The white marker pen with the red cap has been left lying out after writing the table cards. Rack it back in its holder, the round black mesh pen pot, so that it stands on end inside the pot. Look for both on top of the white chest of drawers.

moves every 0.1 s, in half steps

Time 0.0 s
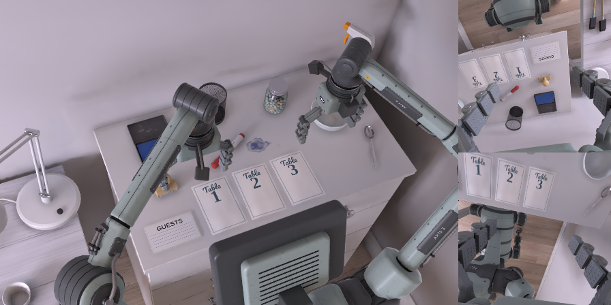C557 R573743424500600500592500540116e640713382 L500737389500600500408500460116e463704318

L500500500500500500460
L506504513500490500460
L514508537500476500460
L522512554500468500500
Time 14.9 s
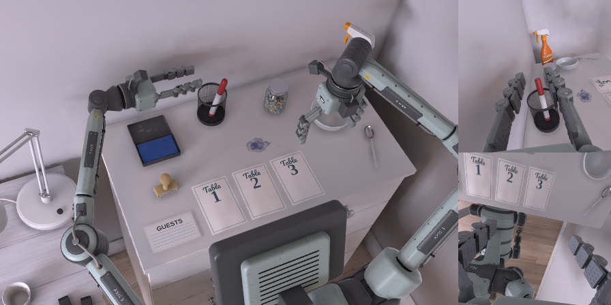C557 R573743424500600500592500540116e640713382 L493762476589509546546500411036e442777366

L481470492
L493492498
hold
hold
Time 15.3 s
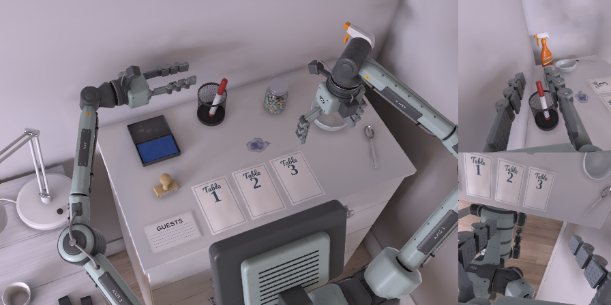C557 R573743424500600500592500540116e640713382 L491758475589509545546500411036e441775365

hold
hold
hold
hold
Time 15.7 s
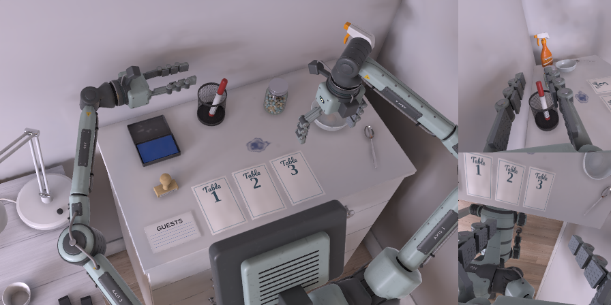C557 R573743424500600500592500540116e640713382 L491758475589508545546500411036e441775365

hold
hold
hold
hold
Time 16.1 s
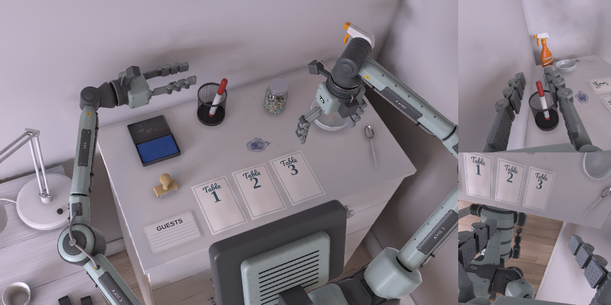C557 R573743424500600500592500540116e640713382 L491758475589508545546500411036e441775365

done
